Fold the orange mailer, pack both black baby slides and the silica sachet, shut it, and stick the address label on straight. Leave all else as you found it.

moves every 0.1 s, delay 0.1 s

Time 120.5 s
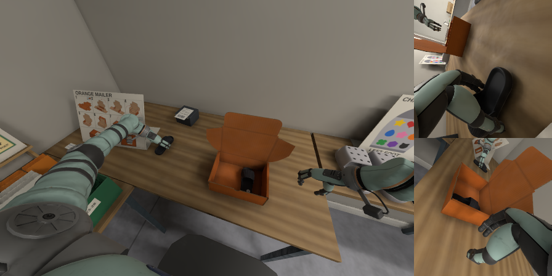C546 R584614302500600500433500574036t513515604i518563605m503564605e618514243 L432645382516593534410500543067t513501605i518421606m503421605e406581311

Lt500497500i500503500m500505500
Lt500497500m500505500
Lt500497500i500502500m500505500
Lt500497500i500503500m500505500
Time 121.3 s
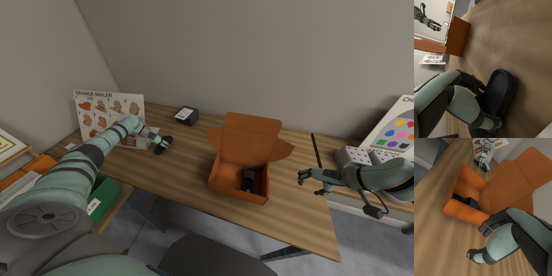C546 R584614302500600500433500574036t513515604i518563605m503564605e618514243 L432645382516593534410500543053t513495605i518427606m503432606e406581311

hold
Lt500502500i500503500
Li500503500
Li500503500
Lt500502500i500504500
Li500505500
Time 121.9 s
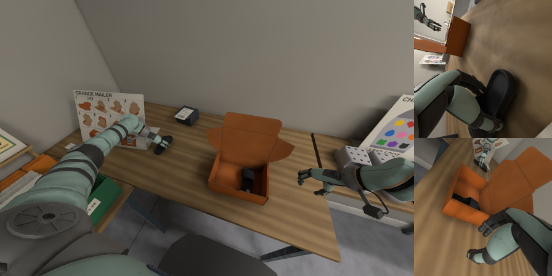C546 R584614302500600500433500574036t513515604i518563605m503564605e618514243 L432645382516593534410500543054t513498605i518432606m503432606e406581311

Li500505500
Lt500502500i500506500
Li500502500
Lt500494500i500505499m500503499
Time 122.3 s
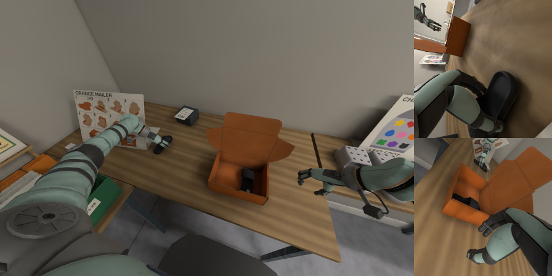C546 R584614302500600500433500574036t513515604i518563605m503564605e618514243 L432645382516593534410500543054t512501605i518437606m503432606e406581311

Lt501486501i500507498m500505499
Lt501482500i500511497m500506499
Lt501485500
Lt501485499i499513497m500504499
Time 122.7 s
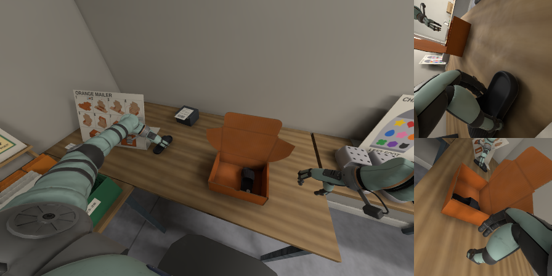C546 R584614302500600500433500574036t513515604i518563605m503564605e618514243 L432645382516593534410500543047t512497605i518438605m503436605e406581311

hold
L501490498t501485499i499513497m500504499
L501475498t501484499i500514497m500505499
L507467494
L517469486500499500500
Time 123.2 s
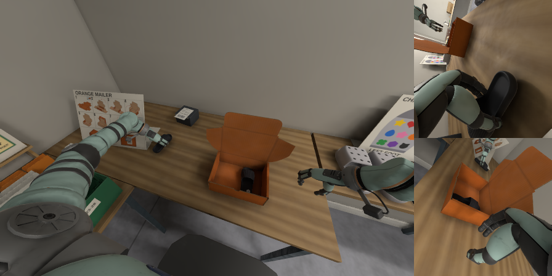C546 R584614302500600500433500574036t513515604i518563605m503564605e618514243 L432640381516593534410500543043t512495605i518440605m503438604e403578310

L527475478500498500500
L535482473500498499500
L539487470t502483499i499513497m500505500e486491489
L539489469500499499500
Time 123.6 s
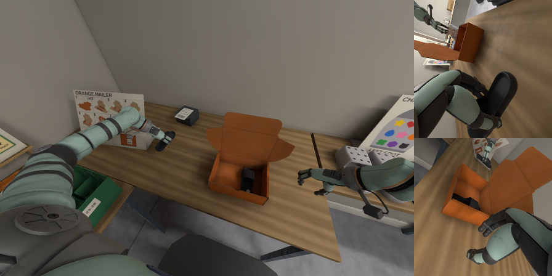C546 R584614302500600500433500574036t513515604i518563605m503564605e618514243 L444630373514593535408499540040t512494605i518442605m503440604e393573303

L539489470500498499500
L540489470500498499500
L540489469
L540489469499499499500
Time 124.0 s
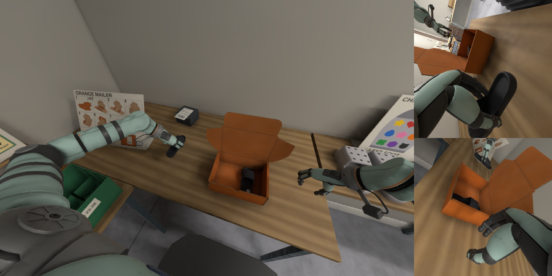C546 R584614302500600500433500574036t513515604i518563605m503564605e618514243 L461626360513593535407499538038t512493605i518444605m503441605e389570301

L540488470499498499500
L540489470500498499500
L540490471500498499500t503482498i499514497m500506499
L541491472
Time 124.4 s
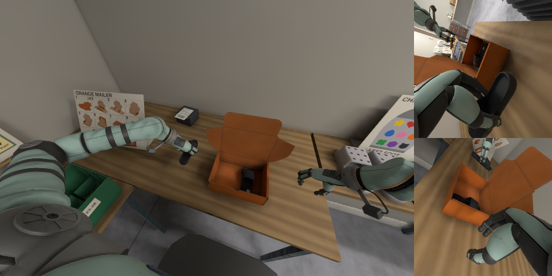C546 R584614302500600500433500574036t513515604i518563605m503564605e618514243 L478622347513593535406499535036t512492605i518444605m503442605e391569304

L541493476500499500500
L539495481
L539498484500499499500
L539500486
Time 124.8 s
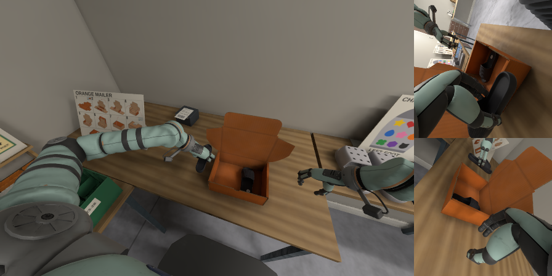C546 R584614302500600500433500574036t513515604i518563605m503564605e618514243 L496619337512593536406499533034t513491605i518445606m503444605e400573310

L539501488500499500500
L539501488
L539501487
L539501487500499499500
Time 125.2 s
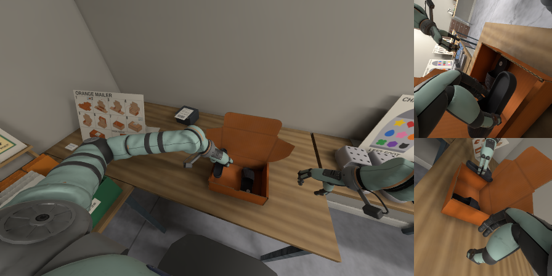C546 R584614302500600500433500574036t513515604i518563605m503564605e618514243 L514620331511593536405499531033t513491605i518446606m503444605e416580317

L530500490
L513499495
Lt500483498m501504498
hold
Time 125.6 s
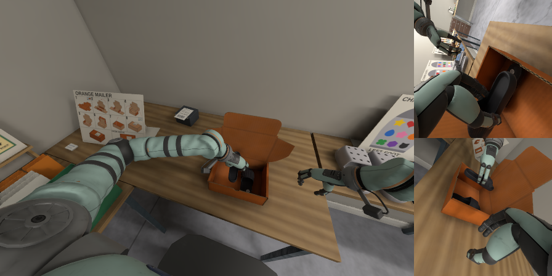C546 R584614302500600500433500574036t513515604i518563605m503564605e617514243 L526621328511593536405500531033t513491605i518446606m503444605e427584319

L498498499
hold
L499502499
L499518498
